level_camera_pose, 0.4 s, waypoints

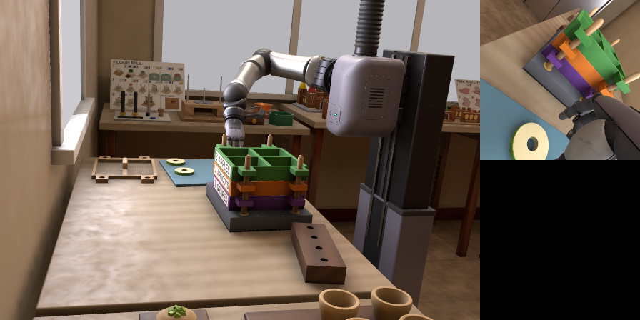R 16 360 1380, 0 100 0, 4 0 -100, 48, tips 13 -2 105, 13 81 106, 5 37 63, -8 34 56. Base. Camera 420, 2 25 97, 100 -7 0
R504590595500600500504500400048t500500500i500500500m500500500r500500500 B500500500

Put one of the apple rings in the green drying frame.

R504598595500600500504500400045t500503500i500497500m500500501
